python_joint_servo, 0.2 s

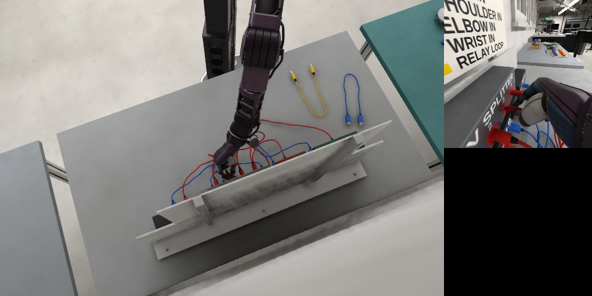R joints -14 87 -78 78 24 -45 -126, 21 -692 1007, 29 -60 -75, -90 -43 0, 1, tips 13 30 104, 13 49 105, 6 38 52, -8 36 47, -18 35 43. Torso joints 924. Base. Camera 54 -929 2058, -6 30 -95, 99 15 -2
arm.servo_j([-0.245, 1.510, -1.357, 1.365, 0.421, -0.782, -2.204])
arm.gripper.move(0.001)
arm.move_thumb(0.013, 0.030, 0.104)
arm.move_index(0.013, 0.049, 0.105)
arm.move_middle(0.006, 0.038, 0.052)
arm.move_ring(-0.008, 0.036, 0.047)
arm.move_little(-0.018, 0.035, 0.043)
torso.move(0.924)
base.move(0.000, 0.000, 0.000)

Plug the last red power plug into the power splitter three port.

arm.servo_j([-0.220, 1.521, -1.336, 1.328, 0.569, -0.726, -2.276])
arm.gripper.move(0.000)
arm.move_thumb(0.018, 0.058, 0.090)
arm.move_index(0.019, 0.021, 0.091)
